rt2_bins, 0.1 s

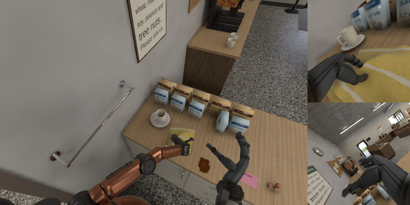R 416 -208 700, 69 72 5, 71 -69 10, 81, tips 13 -10 103, 18 89 104, 3 90 105, -11 90 102. L 669 15 14, 39 -4 -92, -31 -95 -9, 26, tips 14 -22 104, 20 -60 105, 5 -62 105, -8 -34 55. Camera 153 -143 1147, 52 35 -78, 49 -87 -6

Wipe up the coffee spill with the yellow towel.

0 128 128 128 128 128 128 0 128 128 128 128 128 128 128 128 128 128 128 128 128 128 128 129 127 129 255 129 122 124 127 132 127 128 132 127 128 128 128
